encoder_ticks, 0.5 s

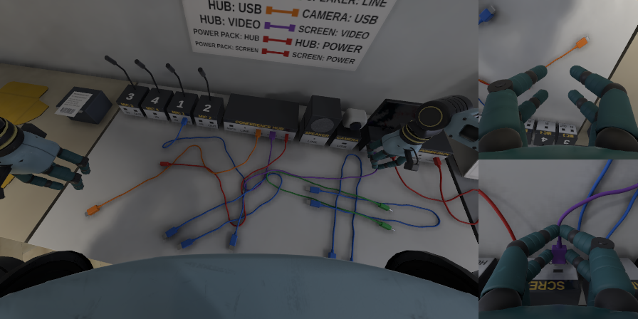R joints 74 83 -93 100 84 -71 -61, 416 -444 40, 2 0 -100, 18 98 0, 0, tips 19 -4 131, 19 8 131, -19 16 131, -19 -14 131. L joints 111 107 -100 139 -86 101 123, 290 367 190, 1 0 -100, 0 100 0, 27, tips 18 22 131, 19 -21 131, -19 -22 131, -19 22 131. Torso joints 666. Base. Head 0 60. Camera 118 0 569, 50 0 -87, 0 -100 0
2893,2997,991,3190,3006,1239,1350,0,19,-4,131,19,8,131,-19,16,131,-19,-14,131,3307,3267,915,3632,1065,3193,3447,27,18,22,131,19,-21,131,-19,-22,131,-19,22,131,666,0,0,2048,2047,2732

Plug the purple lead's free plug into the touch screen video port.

2893,2977,996,3162,3002,1244,1337,0,19,28,105,19,-37,90,-19,-29,96,-19,30,95,3307,3267,915,3632,1065,3193,3448,27,18,22,131,19,-21,131,-19,-22,131,-19,22,131,666,0,0,2048,2047,2731
